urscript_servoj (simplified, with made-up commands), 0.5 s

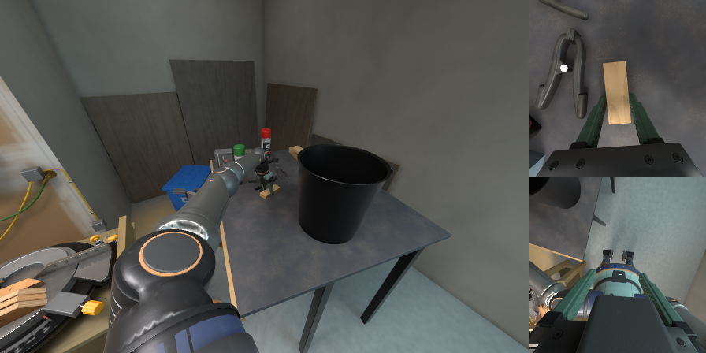R joints 158 -2 -105 54 -24 115 -116, 284 19 517, 0 0 -100, 0 -100 0, 80. L joints 67 59 -63 26 -96 67 -24, 490 670 20, 28 7 -96, 22 -98 -1, 40. Torso joints 389. Camera 88 76 552, 46 72 -53, 84 -54 0
right: servoj([2.7513, -0.0371, -1.8252, 0.9504, -0.4103, 2.0148, -2.0280])
right: rq_move(0)
left: servoj([1.1662, 1.0310, -1.0930, 0.4581, -1.6672, 1.1698, -0.4180])
left: rq_move(127)
set_torso([0.389])

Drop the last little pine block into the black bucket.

right: servoj([2.7505, -0.0384, -1.8254, 0.9481, -0.4104, 2.0157, -2.0285])
left: servoj([1.1650, 1.0285, -1.0941, 0.4563, -1.6688, 1.1666, -0.4081])
left: rq_move(255)
